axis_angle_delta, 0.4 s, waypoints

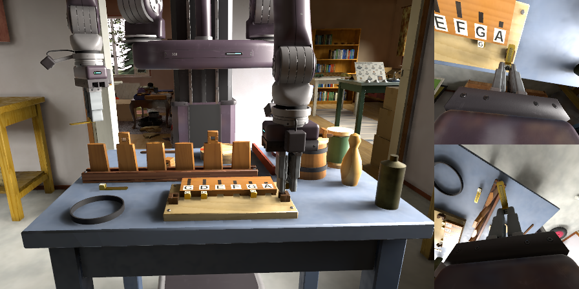R 253 -301 159, 1 0 -100, -82 -57 0, 11. L 507 117 60, 0 0 -100, 6 100 0, 11. Base. Camera 1037 -78 299, -96 11 -28, 11 99 -1

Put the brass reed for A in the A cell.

right position: 0.0 0.0 0.0; gripper: 0.0
left position: 1.6 -2.6 -0.4; rotation: -0.27 -0.27 -0.92 1.1; gripper: 0.0
